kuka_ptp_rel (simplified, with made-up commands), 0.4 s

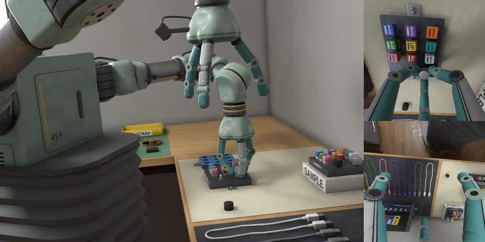R joints 117 14 -86 89 -108 125 124, 452 -18 286, 0 0 -100, 0 100 0, 142, tips 0 -82 147, 71 41 147, -71 41 147. L joints 95 63 -101 124 -123 100 89, 397 302 38, 0 0 -100, 52 85 0, 19, tips 0 18 147, 15 -9 147, -15 -9 147. Torso joints 276. Base. Camera 662 -716 374, -37 91 -18, 93 36 -9

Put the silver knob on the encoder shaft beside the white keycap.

R: PTP_REL {A1 0.01, A2 0.05, A3 0.03, A4 0.09, A5 0.01, A6 0.00, A7 0.05}
L: PTP_REL {A1 2.08, A2 0.07, A3 0.79, A4 0.31, A5 1.20, A6 2.27, A7 -0.98}
L: GRIP(32.2)
L: SET_thumb({thumb_x 0.0, thumb_y 5.1, thumb_z 0.3})
L: SET_index({index_x 6.7, index_y -3.1, index_z 0.7})
L: SET_middle({middle_x -5.6, middle_y -3.2, middle_z 0.4})
